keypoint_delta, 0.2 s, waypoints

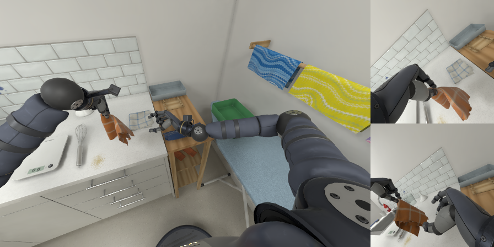R -152 414 406, -95 26 -15, -20 -21 96, 37, tips 15 11 124, 15 82 125, 7 43 74, -10 40 66, -21 39 59. L -312 342 390, -6 99 16, 33 17 -93, 0, tips 13 -37 125, 16 -52 126, 6 -45 63, -10 -43 56, -22 -42 51. Base. Head -20 46. Camera 1494, 0 72 70, 100 0 0

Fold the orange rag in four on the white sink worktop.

R497494483501515512503504519t500500500i500500500m500500500r500500499l500500500 L500500500t505473489i505525489m500500500r500500500l500500500
